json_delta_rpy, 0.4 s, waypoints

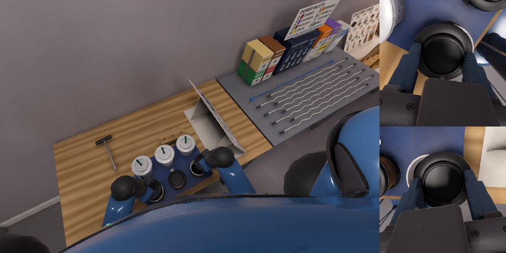R 310 -136 145, 29 14 -95, 43 -90 0, 58. L 252 117 139, 11 -16 -98, -83 -56 0, 58. Base. Head -14 60. Camera 95 -17 884, 48 -12 -87, -25 -97 0

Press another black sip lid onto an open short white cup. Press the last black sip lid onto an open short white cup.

{"right": {"position": {"x": -0.1, "y": 0.2, "z": 0.2}, "grip": 0.55}, "left": {"position": {"x": -8.8, "y": -5.9, "z": -15.7}, "rotation": {"roll": -0.1, "pitch": 0.0, "yaw": -0.1}, "grip": 0.55}, "base": {"forward": -0.1, "left": 0.0, "turn_left": 0.0}}
